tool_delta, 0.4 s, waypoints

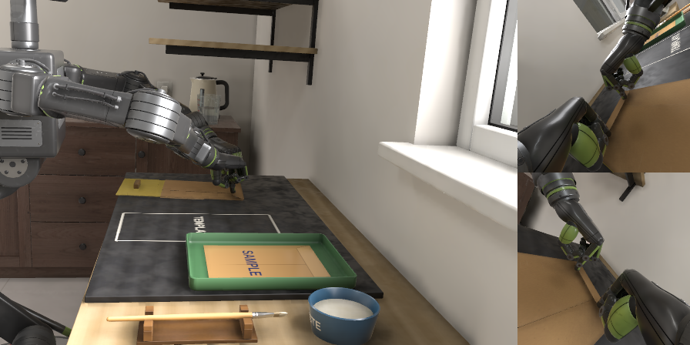R -47 381 1440, 27 93 25, 66 -37 66, 0, tips 21 44 80, 17 47 124, 6 43 74, -10 40 67, -22 39 60. L -61 381 1541, 31 93 -22, -73 38 57, 0, tips 21 -43 81, 18 -43 123, 6 -44 74, -10 -40 66, -22 -39 60. Base. Camera 413, 1 22 97, 100 -6 0

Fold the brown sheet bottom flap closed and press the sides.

R502498502504500500500t501500500i500498499m500500500r500500500l500500500 L500513526495501499500t501498500i498494502m500500501r500500500l500501501 B500500500
